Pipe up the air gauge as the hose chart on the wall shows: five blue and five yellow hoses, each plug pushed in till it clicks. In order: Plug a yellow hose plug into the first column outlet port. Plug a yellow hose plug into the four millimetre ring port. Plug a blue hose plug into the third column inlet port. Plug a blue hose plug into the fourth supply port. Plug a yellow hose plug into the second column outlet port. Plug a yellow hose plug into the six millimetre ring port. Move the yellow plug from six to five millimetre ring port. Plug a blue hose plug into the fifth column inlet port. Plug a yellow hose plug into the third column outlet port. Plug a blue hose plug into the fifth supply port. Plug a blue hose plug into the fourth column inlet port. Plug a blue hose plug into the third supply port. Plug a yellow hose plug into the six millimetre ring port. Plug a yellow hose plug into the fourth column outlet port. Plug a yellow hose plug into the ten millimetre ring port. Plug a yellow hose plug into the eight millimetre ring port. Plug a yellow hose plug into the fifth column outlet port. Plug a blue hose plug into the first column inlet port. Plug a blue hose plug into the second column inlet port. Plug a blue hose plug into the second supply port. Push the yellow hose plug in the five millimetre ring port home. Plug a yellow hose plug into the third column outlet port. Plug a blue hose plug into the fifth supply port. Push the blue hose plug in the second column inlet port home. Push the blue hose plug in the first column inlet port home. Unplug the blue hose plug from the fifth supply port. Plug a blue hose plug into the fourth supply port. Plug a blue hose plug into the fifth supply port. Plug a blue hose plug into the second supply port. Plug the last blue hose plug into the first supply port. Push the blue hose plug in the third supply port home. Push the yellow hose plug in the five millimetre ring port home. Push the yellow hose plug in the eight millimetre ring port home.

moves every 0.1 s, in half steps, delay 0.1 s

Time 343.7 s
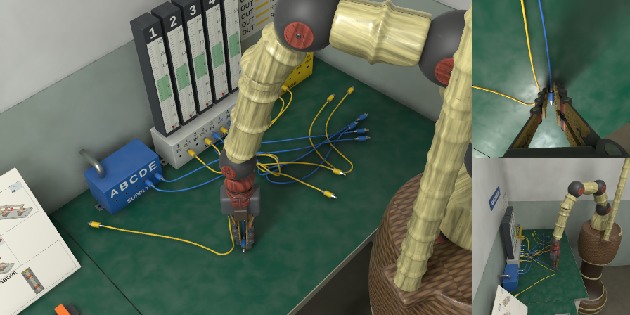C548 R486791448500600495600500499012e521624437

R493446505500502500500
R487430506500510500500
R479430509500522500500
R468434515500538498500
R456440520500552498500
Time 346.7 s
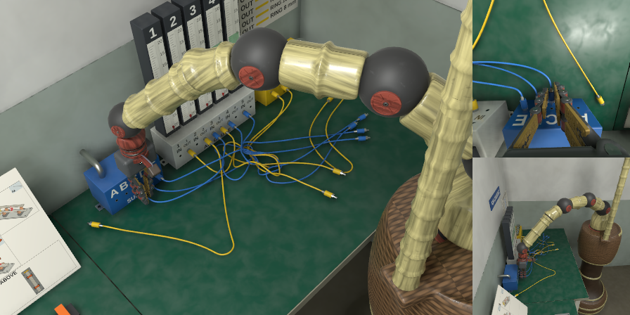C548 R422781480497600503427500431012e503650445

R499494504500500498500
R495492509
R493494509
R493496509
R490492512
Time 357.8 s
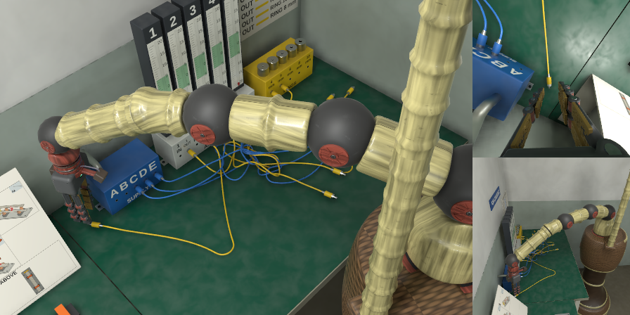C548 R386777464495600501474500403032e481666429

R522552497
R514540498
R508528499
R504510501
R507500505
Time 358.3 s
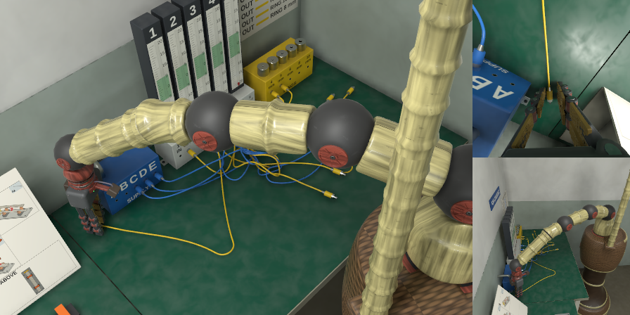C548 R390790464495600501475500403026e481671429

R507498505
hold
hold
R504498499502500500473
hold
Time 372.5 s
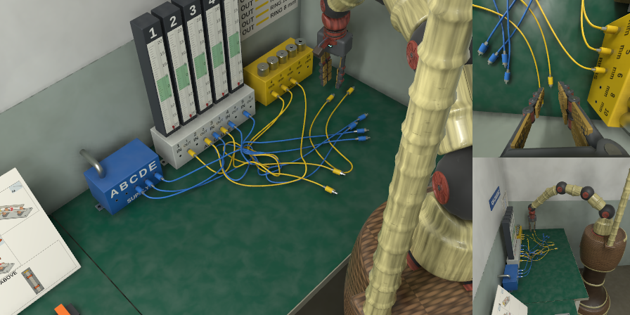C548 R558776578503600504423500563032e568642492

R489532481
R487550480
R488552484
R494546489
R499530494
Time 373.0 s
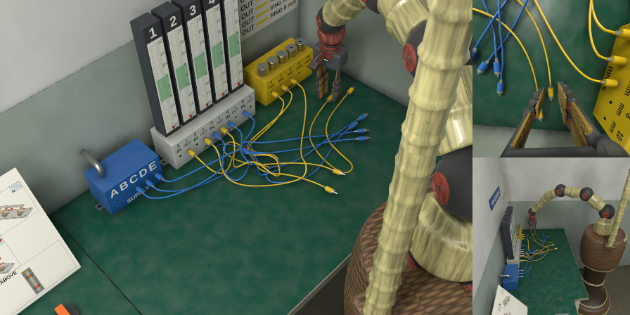C548 R555787574503600504423500563028e566648493

R501512496
R500500498
hold
R500496498500500500474
hold
hold
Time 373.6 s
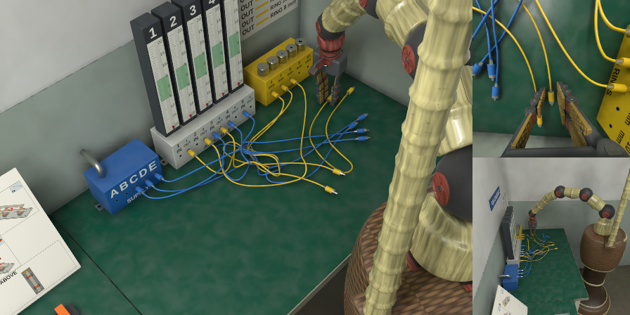C548 R555791574503600504423500563026e566651493

hold
hold
hold
hold
hold
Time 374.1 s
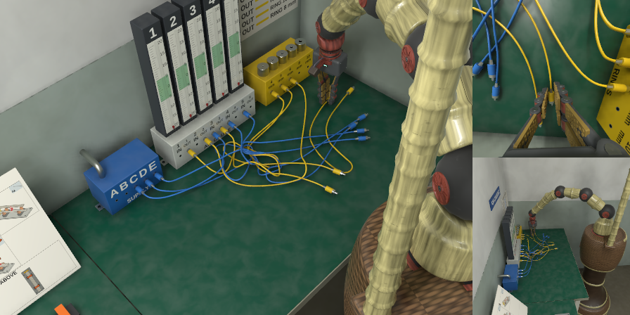C548 R555791574503600504423500563013e566651493

hold
hold
hold
hold
hold
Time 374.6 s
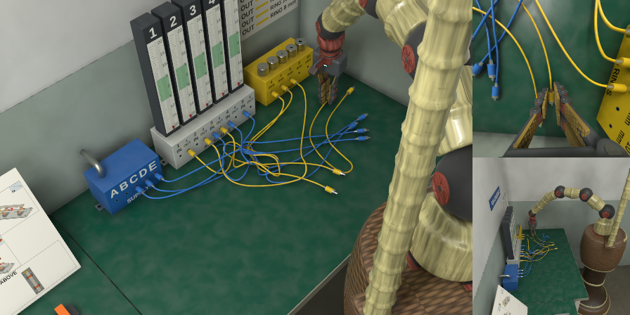C548 R555791574503600504423500563012e566651493

R500492498
R497474494
R491450491500498500500
R484428488500492500500
R475420481500484498500
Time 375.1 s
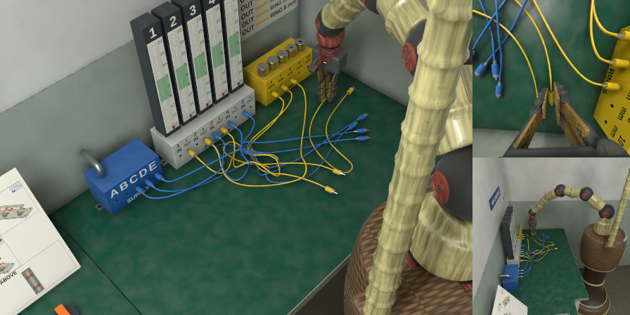C548 R554786574503600505422500563012e566646492

R458424474500472498500
R445436465498460500500
R436456459498454500500
R429474453498452500500
R429488453500450500500
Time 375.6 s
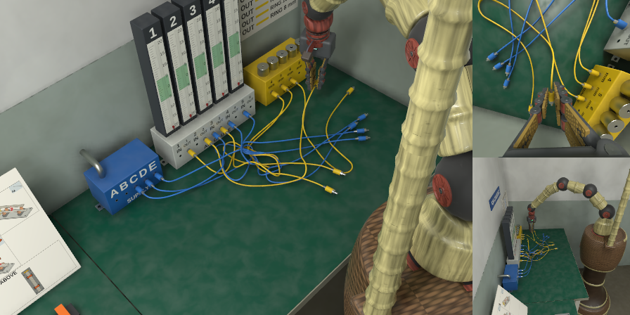C548 R542768566502600506407500538012e560630484

R429494455500448500500
R431496453498448500500
R431496453500448500500
R431496455500448500500
R431498453500448500500
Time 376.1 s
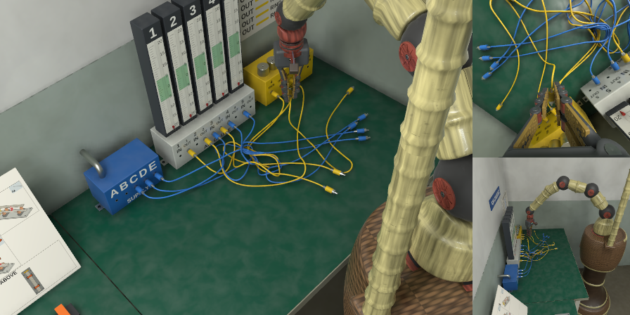C548 R522767554500600506400500490012e550626478

R429498455500448502500
R429500455498450502500
R427512458498454500500
R429524466500458500500
R441538482500468502500
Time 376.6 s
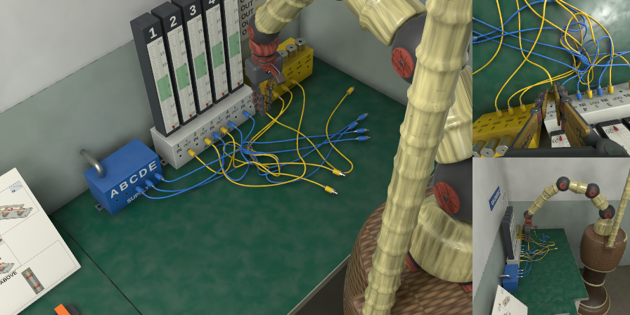C548 R501769543497600505416500446012e539626473

R457546498500478502500
R475544508
R487532510500498502500
R497514505
hold
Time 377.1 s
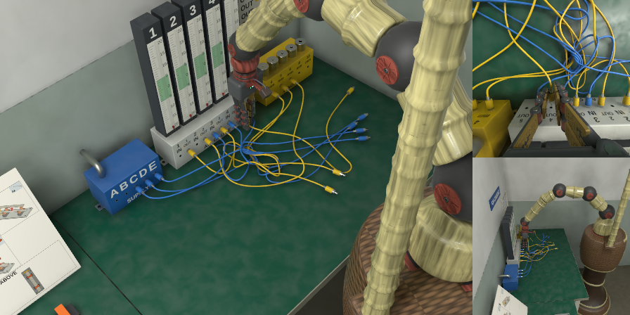C548 R490780542496600504427500432012e532637475

hold
R504494499
hold
R504496501
R506496501
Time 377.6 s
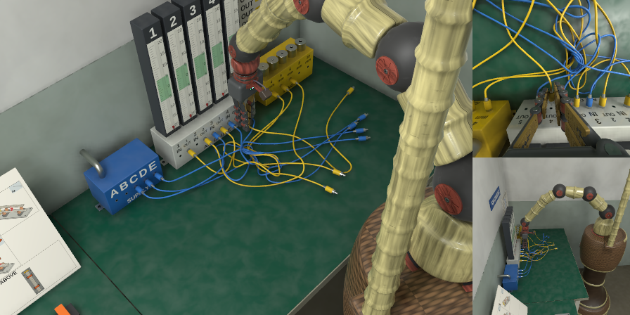C548 R490781542496600504427500432012e532637475

hold
hold
hold
hold
hold
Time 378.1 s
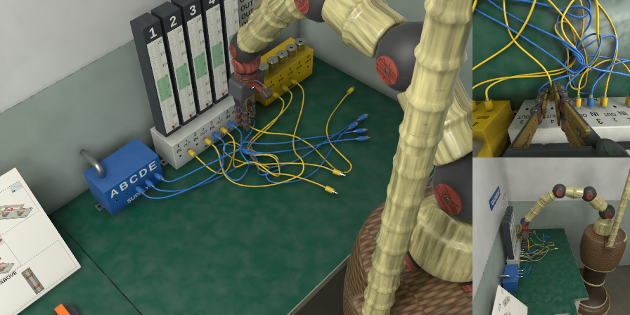C548 R491781543496600504427500432012e532637475

hold
hold
hold
hold
hold
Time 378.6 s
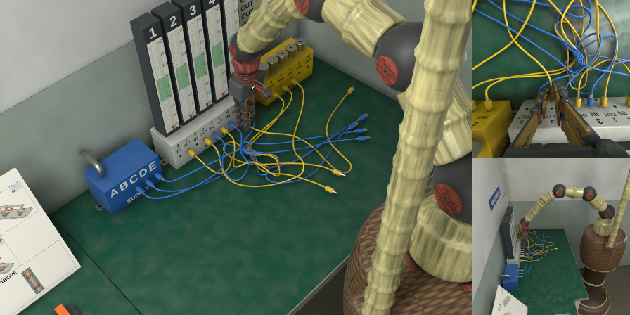C548 R491781543496600504427500432012e532637475

hold
R498498502500498500500
R493498507500496500500
R491498509
R491496509
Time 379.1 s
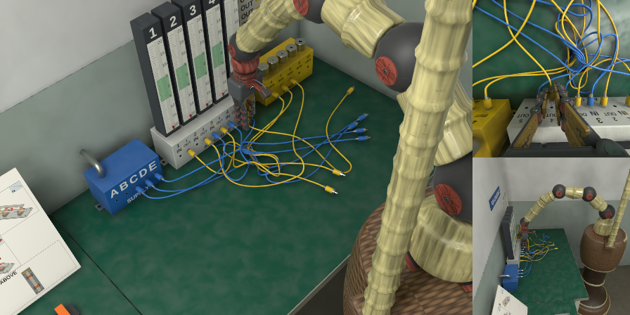C548 R490781544496600504428500431012e532638476

R491494511
R488492514
R486490518
R483490521
hold
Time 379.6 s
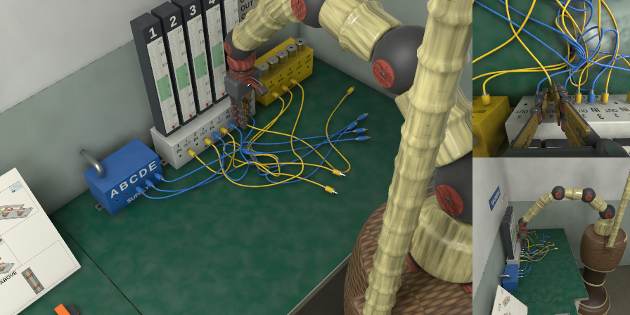C548 R488781545497600502428500430012e531641477

hold
R499492504
R504496497
R505496495
hold
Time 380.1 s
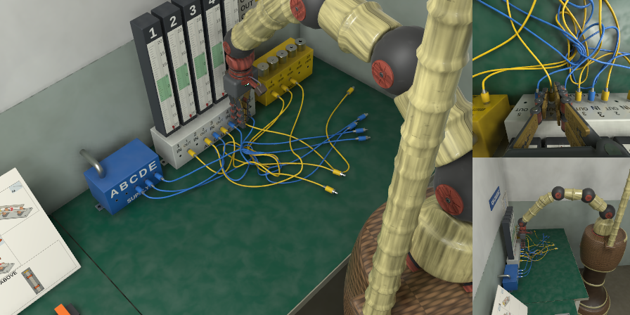C548 R487781546497600503428500430012e531641477

hold
hold
hold
hold
hold
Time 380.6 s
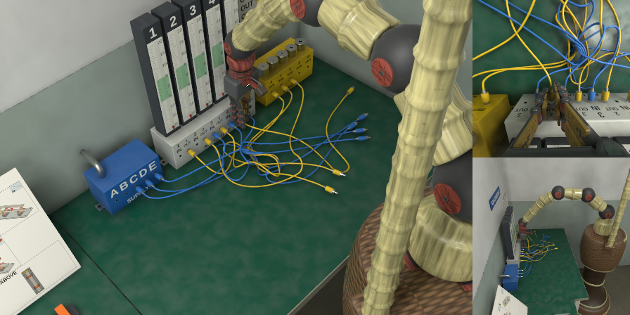C548 R487781546496600504428500430012e531640476

hold
R506494497500500500510
R506494497500500500506
hold
hold
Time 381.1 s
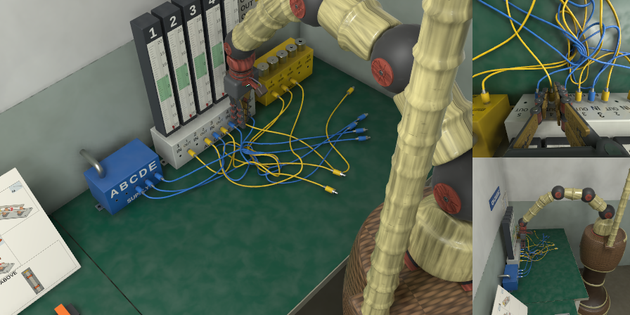C548 R487781546496600504428500430013e531640476

hold
hold
hold
hold
R502496498
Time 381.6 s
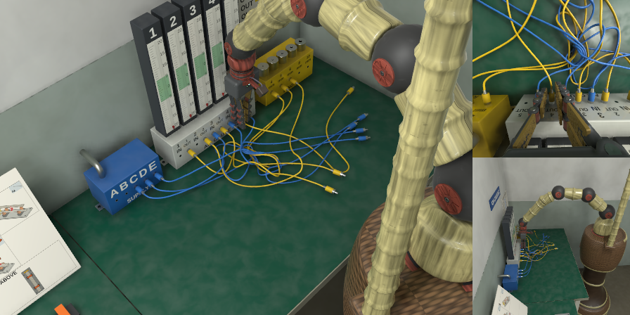C548 R488781546496600504428500430018e531640476

hold
hold
hold
hold
hold
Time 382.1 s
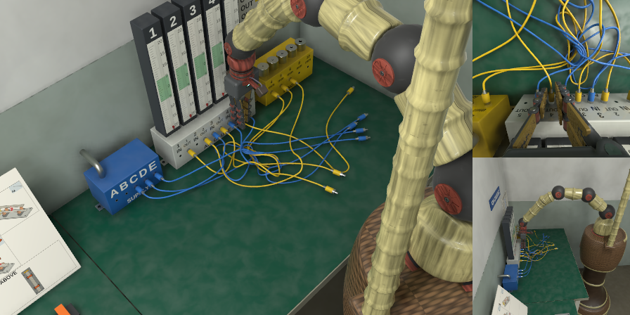C548 R488781546496600504428500430018e531640476

R502496498
hold
hold
R502496498
hold
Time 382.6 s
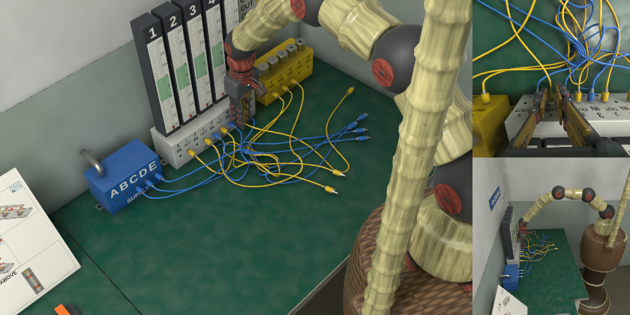C548 R488781546496600504428500430018e531640476

hold
hold
hold
hold
hold
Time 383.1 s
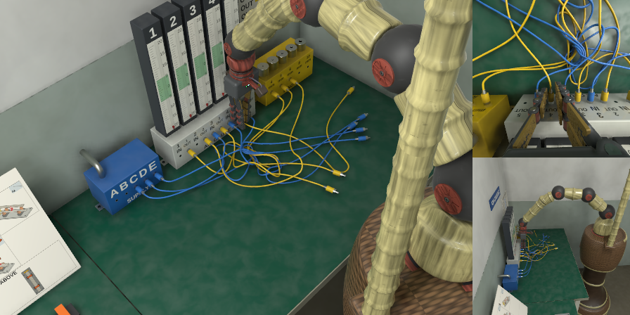C548 R487781546496600504428500430018e531640476

hold
hold
hold
hold
hold
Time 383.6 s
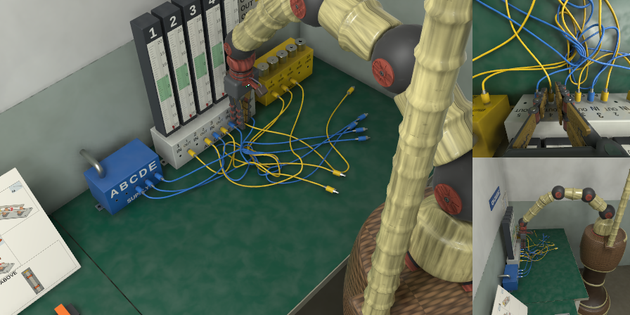C548 R488781546496600504428500430018e531640476

hold
hold
hold
hold
hold
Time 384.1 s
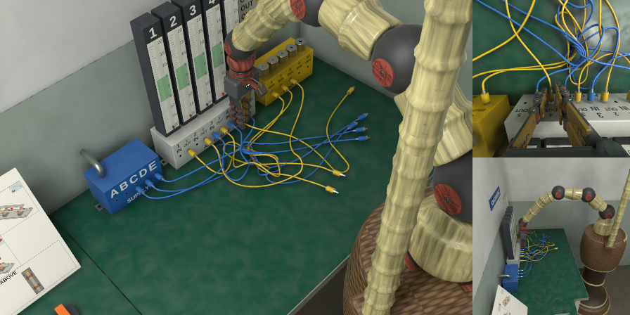C548 R488781546496600504428500430018e531640476

hold
hold
hold
hold
hold
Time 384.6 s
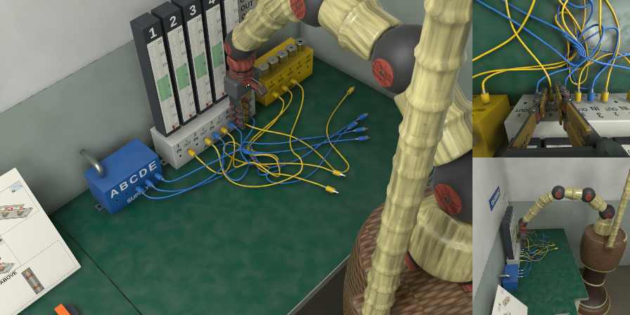C548 R488781546496600504428500430018e531640476

hold
hold
hold
hold
hold
